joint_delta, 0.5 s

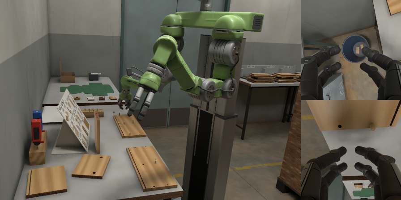R joints 85 -4 45 48 11 -79 -41, 80 -722 72, -15 -40 -90, 94 -34 -1, 15, tips 18 -15 147, 18 16 147, -18 15 147, -18 -15 147. L joints 10 -7 89 51 47 -129 94, 599 297 410, 49 8 -87, -45 -83 -33, 40, tips 18 28 147, 18 -28 147, -18 -28 147, -18 28 147. Torso joints 780. Base. Camera 1036 1009 704, -55 -79 -28, -83 56 6

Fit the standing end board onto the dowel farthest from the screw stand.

R501491506507503497499499t500501499i500500500m500500500r500500500 L505499499501502501497500 B474420367
